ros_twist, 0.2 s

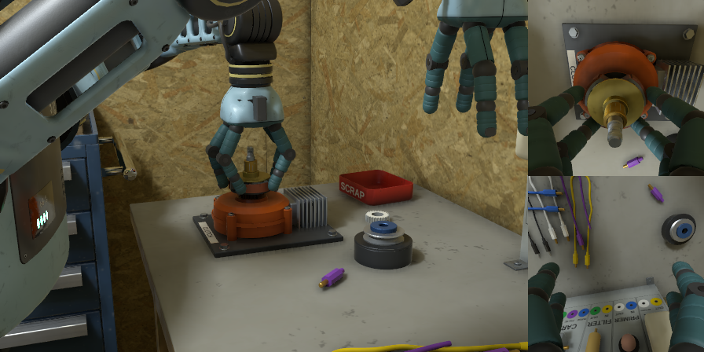R 545 -61 217, 0 0 -100, 0 100 0, 112, tips 19 -66 131, 19 66 131, -19 66 131, -19 -66 131. L 353 212 83, 0 0 -100, 98 19 0, 61, tips 18 38 131, 19 -39 131, -19 -24 132, -19 24 132. Base. Camera 279 -624 313, 10 96 -26, 99 -11 -2

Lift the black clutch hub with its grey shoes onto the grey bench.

right_twist: {linear: {x: 0.000, y: 0.000, z: 0.000}, angular: {x: 0.00, y: 0.00, z: 0.00}}
right_gripper: {position: 0.112}
right_thumb: {thumb_x: 0.000, thumb_y: 0.000, thumb_z: 0.000}
right_index: {index_x: 0.000, index_y: 0.000, index_z: 0.000}
right_middle: {middle_x: 0.000, middle_y: 0.000, middle_z: 0.000}
right_ring: {ring_x: 0.000, ring_y: 0.000, ring_z: 0.000}
left_twist: {linear: {x: 0.000, y: 0.000, z: 0.000}, angular: {x: 0.00, y: 0.00, z: 0.00}}
left_gripper: {position: 0.041}
left_thumb: {thumb_x: 0.000, thumb_y: -0.109, thumb_z: -0.035}
left_index: {index_x: 0.000, index_y: 0.167, index_z: -0.055}
left_middle: {middle_x: 0.000, middle_y: 0.156, middle_z: -0.074}
left_ring: {ring_x: 0.000, ring_y: -0.159, ring_z: -0.074}
cmd_vel: {linear: {x: 0.000, y: 0.000}, angular: {z: 0.00}}
